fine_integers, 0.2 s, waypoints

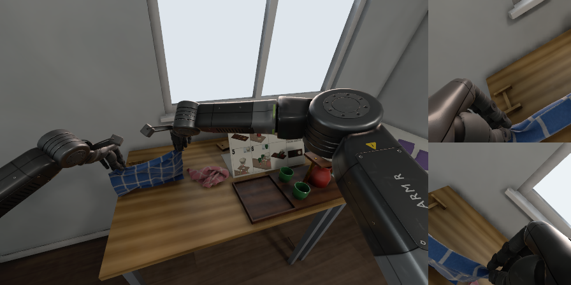R 625 46 1006, 17 3 -98, 94 28 18, 0, tips 15 40 124, 23 50 126, 3 46 125, -12 47 122, -28 49 109. L 608 257 952, 14 -15 -98, -98 -14 -11, 0, tips 14 -39 125, 22 -51 126, 5 -51 125, -13 -47 121, -28 -49 109. Base. Camera 127 -12 1352, 82 -13 -55, -14 -99 1
62537,4555,100619,18092,24095,1960,0,1470,4029,12448,2277,5048,12575,263,4567,12465,-1236,4698,12177,-2788,4902,10873,60785,25662,95236,23298,-20445,3170,0,1431,-3931,12494,2191,-5076,12581,479,-5076,12535,-1265,-4657,12121,-2790,-4897,10939,0,0,0

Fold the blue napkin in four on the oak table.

59297,4031,97603,18118,24123,1886,8,1837,6793,11143,1865,3211,11692,493,3939,12110,-1236,4731,12180,-2775,4941,10872,58083,25257,92700,23310,-20465,3288,0,1877,-7058,11036,1921,-3224,11762,484,-4314,12122,-1261,-4639,12112,-2767,-4921,10937,-1,1,2
